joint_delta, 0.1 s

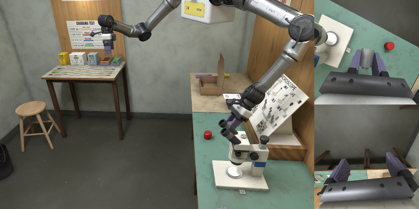R joints 35 25 -26 95 -141 114 51, 542 -253 1204, 1 1 -100, -39 -92 -1, 94. L joints -50 67 -22 101 -55 -13 -71, 144 476 958, 51 -13 -85, -25 -97 0, 30. Torso joints 667. Base. Camera 836 1172 1587, -34 -80 -49, -91 41 -3

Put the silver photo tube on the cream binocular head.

R501501500501500501500500 L368617566606560403560470 B500500500
